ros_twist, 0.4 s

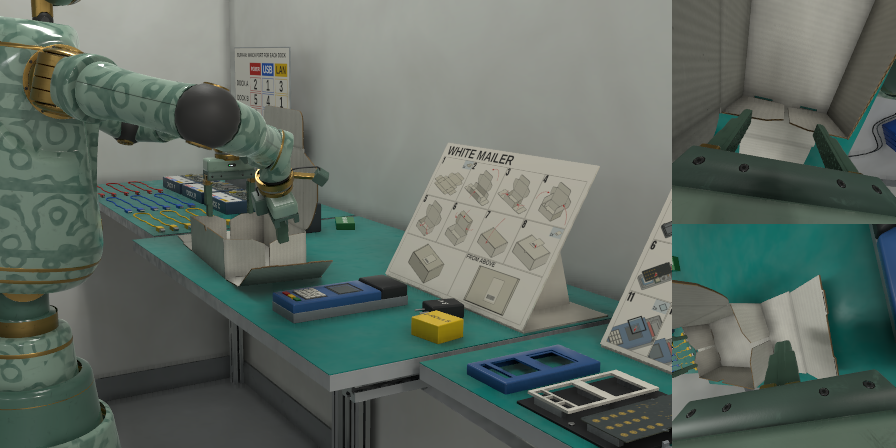R 452 -217 106, 28 44 -85, -6 -88 -47, 0. L 483 161 92, 0 1 -100, -100 6 0, 86. Base. Camera -182 -1698 450, 44 88 -20, 89 -45 0

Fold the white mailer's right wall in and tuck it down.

right_twist: {linear: {x: -0.012, y: -0.188, z: -0.071}, angular: {x: 0.01, y: -0.01, z: 0.00}}
right_gripper: {position: 0.000}
left_twist: {linear: {x: 0.000, y: 0.000, z: 0.000}, angular: {x: 0.00, y: 0.00, z: 0.00}}
left_gripper: {position: 0.087}
cmd_vel: {linear: {x: 0.000, y: 0.000}, angular: {z: 0.000}}
